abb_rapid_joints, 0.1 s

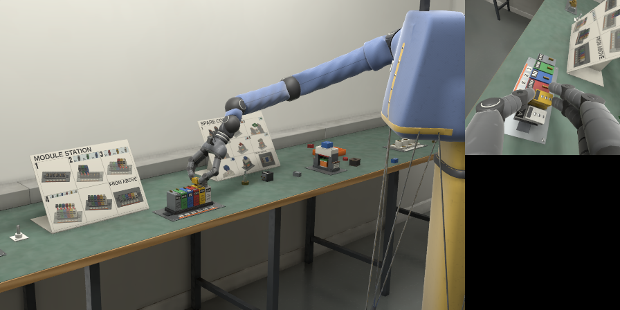R joints 64 23 -79 84 -40 -28 156, 945 121 129, 49 46 -74, 81 -55 20, 27, tips 0 -26 177, 15 20 177, -15 27 178. Torso joints 885. Base. Camera 690 2529 853, 5 -97 -25, -100 -5 1
MoveAbsJ [63.6,22.7,-79.0,83.9,-40.1,-27.8,156.2], vmax, fine, tool0;
g_MoveTo 26.6;
Set_thumb [0.0,-25.5,176.8];
Set_index [15.2,20.2,177.1];
Set_middle [-15.2,26.9,178.1];
Set_torso [884.5];
Set_base [0.0,0.0,0.0];

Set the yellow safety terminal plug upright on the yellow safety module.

MoveAbsJ [63.1,22.6,-79.1,83.5,-39.4,-27.9,155.5], vmax, fine, tool0;
g_MoveTo 9.3;
Set_thumb [0.0,-13.0,172.9];
Set_index [15.2,14.1,175.1];
Set_middle [-15.2,13.9,174.6];
Set_base [0.0,-0.1,0.0];
